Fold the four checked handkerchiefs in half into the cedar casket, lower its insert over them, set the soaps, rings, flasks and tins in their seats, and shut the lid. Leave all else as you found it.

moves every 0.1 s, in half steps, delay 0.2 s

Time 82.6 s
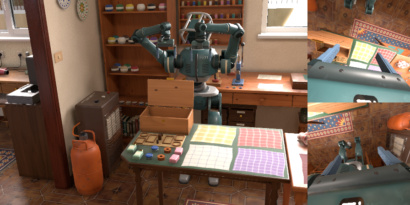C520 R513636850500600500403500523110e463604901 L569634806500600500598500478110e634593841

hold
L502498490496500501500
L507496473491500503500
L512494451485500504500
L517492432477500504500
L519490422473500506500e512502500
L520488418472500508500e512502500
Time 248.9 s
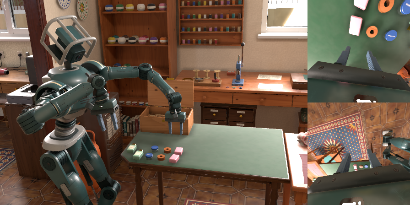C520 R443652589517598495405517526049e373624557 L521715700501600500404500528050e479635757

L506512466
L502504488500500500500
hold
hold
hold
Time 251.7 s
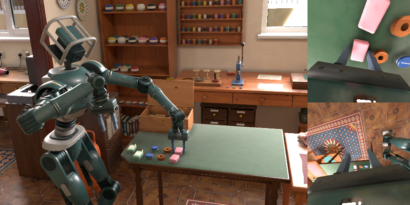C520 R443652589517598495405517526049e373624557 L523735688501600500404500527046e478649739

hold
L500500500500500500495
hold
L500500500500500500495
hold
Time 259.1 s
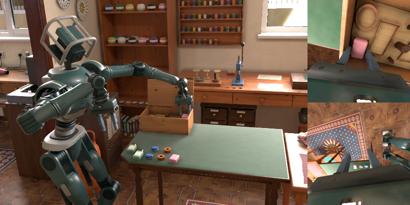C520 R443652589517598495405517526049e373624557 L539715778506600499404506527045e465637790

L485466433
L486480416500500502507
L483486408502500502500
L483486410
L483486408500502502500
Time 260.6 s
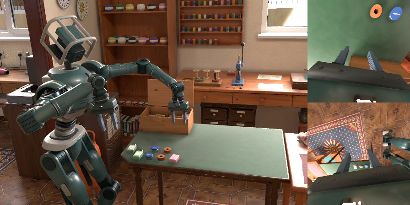C520 R443652589517598495405517526049e373624557 L526704716502600500406502533057e476629769

L481520410
L482528414500504500500
L483536418500504500500
L483540420500504500500
L485542420
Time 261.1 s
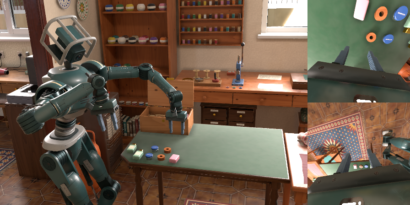C520 R443652589517598495405517526049e373624557 L521710693501600501407500537057e480633751

L483542418500504500500
L485544422
L488546441
L493544466
L498526488498500498500
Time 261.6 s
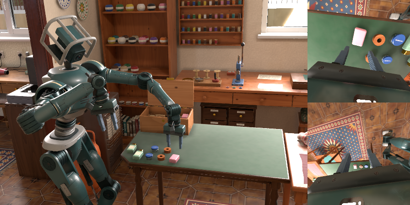C520 R443652589517598495405517526049e373624557 L517721671500600501408500540057e478642730

L499510496
hold
hold
L502514500500502500500
L502530502500504500497
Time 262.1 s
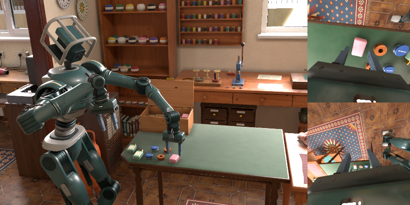C520 R443652589517598495405517526049e373624557 L516727667501600500408501540057e476646725

L500538502500504500500
L500536500
L500522500
L500508500
hold
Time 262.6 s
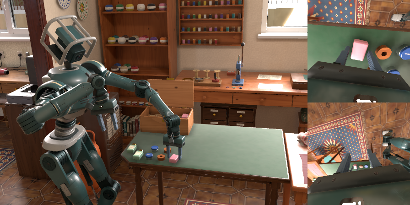C520 R443652589517598495405517526049e373624557 L516734667501600500409501542054e474651723

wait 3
L500500500500500500495
hold
hold
L500500500500500500495
hold
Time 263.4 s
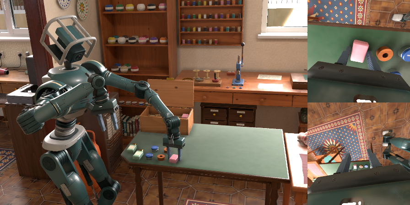C520 R443652589517598495405517526049e373624557 L516735667501600500409501542049e474651723

L500500500500500500495
hold
L500500500500500500495
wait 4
L498478502
L497452506500498500500
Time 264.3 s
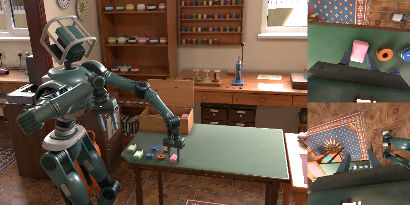C520 R443652589517598495405517526049e373624557 L516735667501600500409501542039e474651723

L496430513500496500500
L492426525500496502500
L484436546e519446568
L477452567501496504500e515452580
L472458581
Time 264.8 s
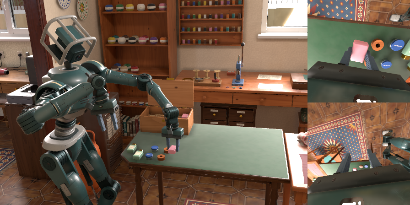C520 R443652588517598495405517526049e373624557 L514721671501600500408501540039e478643731

L472460583501496504500
L472460581
L472462581501496504500
L473462579501496504500
L472462581502496502500
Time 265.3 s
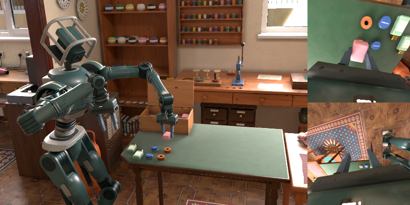C520 R443652589517598495405517526049e373625557 L507710691499600500407499538039e479631754

L472468581502496502500
L472474584501496504500
L472484584501496504500e465486573
L469492588
L469496586502498502500
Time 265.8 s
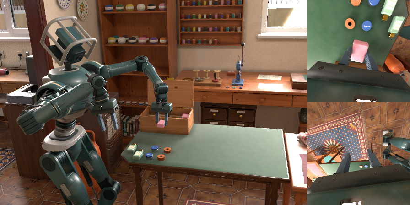C520 R443652588517598495405517526049e373625557 L500702713496600501406496534039e473626776

L467498588501496504500
L469496588501496504500
L469496588502496502500
L467496586502496502500
L467496586504496503500
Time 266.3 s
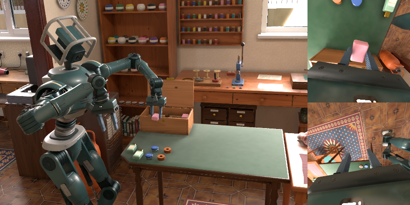C520 R443652589517598495405517526049e373624557 L491700736494600501405494531039e460626796

L469496586
L471498586501498504500
L474512585501498504500
L478524582
L482528570504500503500
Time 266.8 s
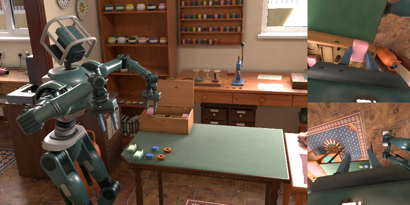C520 R443652589517598495405517526049e373624557 L483700759492600502404491528039e441629812

L487522555
L493512531
hold
L500500500
hold
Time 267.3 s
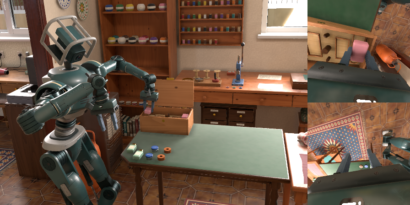C520 R443652589517598495405517526049e373624557 L480705773490599504405490528039e429633818

L500502500
L500516502500498500500
L500530502
L500538502
L498540502498500498500
L498538500
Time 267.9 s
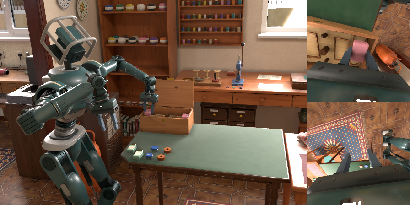C520 R443652589517598495405517526049e373624557 L479709774490599504404489527039e429633817

L498536502
L498522500
hold
hold
hold
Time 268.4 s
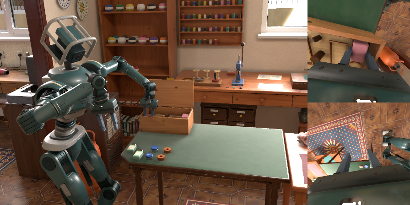C520 R443652589517598495405517526049e373624557 L479718774491600503404490527039e431634817

L502504502
L502508502
L500508502500500498500
L500506500
L500506500
L500506500
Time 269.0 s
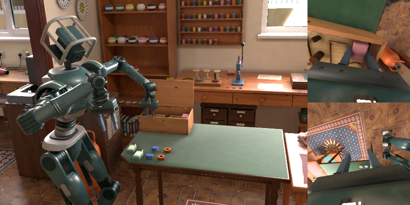C520 R443652589517598495405517526049e373624557 L479719774492600503404491527039e431634817

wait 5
L500500500500500500510
L500500500500500500506
hold
hold
hold
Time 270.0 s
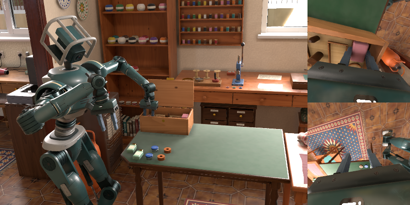C520 R443652589517598495405517526049e373624557 L479720774492600503404491527039e431634816

hold
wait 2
L500490500
L500474500
L505452497
L507434493
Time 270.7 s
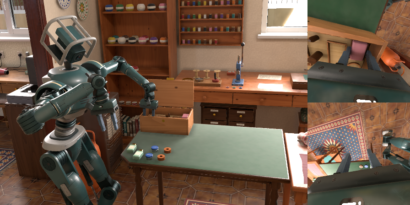C520 R443652589517598495405517526049e373624557 L479719774492600503404491527045e431634817

L512430480500502498500
L516440466500502498505
L523462445500500498500
Re500502500 L529482426501500496506e566480470
L530492416501500494500
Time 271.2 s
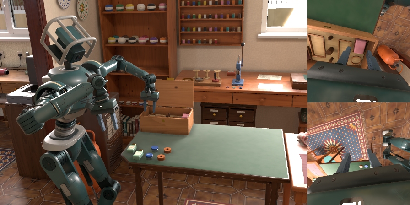C520 R443652589517598495405517526049e373624557 L482703769493600503404493528051e430633817

L530492416501498494500
L528498417503498496500
L530504418503500496500
L530514420503500496500e569486439
L530520420503500496503e566492434
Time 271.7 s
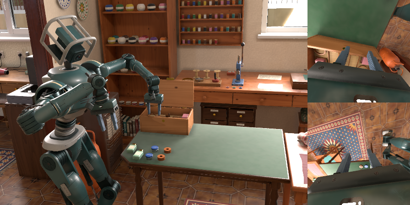C520 R443652589517598495405517526049e373624557 L490701747498600505404496527054e449628806

L532522420503500496500e563498427
L530522420503500496500
L529522422503500496500
L529522422503500496500
L530524420503500496500
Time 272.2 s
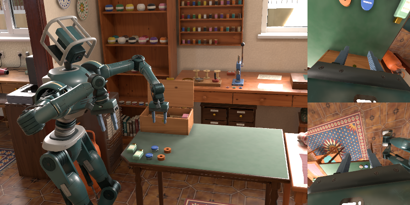C520 R443652588517598495405517526049e373625557 L498706725501600508404498527057e467627787

L528526419503502496500
L523536423501502496500
L520546430501500496500
L517552434
L517554436502500498500
